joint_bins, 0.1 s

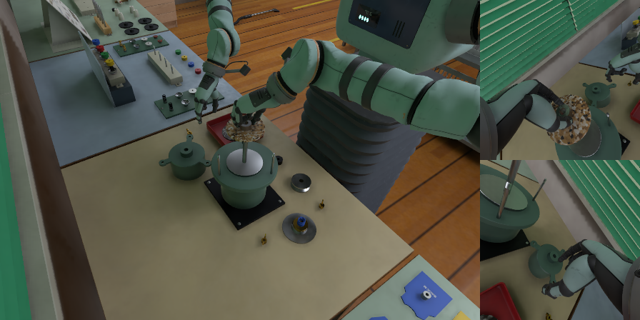R joints 65 66 -87 114 51 -52 80, 461 -199 154, 0 0 -100, 94 34 0, 34, tips 13 7 104, 13 71 106, 5 36 62. L joints 76 45 -75 111 68 -68 102, 463 -2 265, -7 -29 -95, -97 26 -1, 12, tips 12 -22 104, 13 -56 105, 6 -38 53. Torso joints 356. Base. Camera 761 421 686, -38 -57 -73, -84 54 2

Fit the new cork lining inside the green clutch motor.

128 128 128 128 128 128 128 107 128 128 128 128 128 128 128 128 128 124 127 127 127 122 129 128 0 128 128 128 128 128 128 128 128 128 128 128 128 128
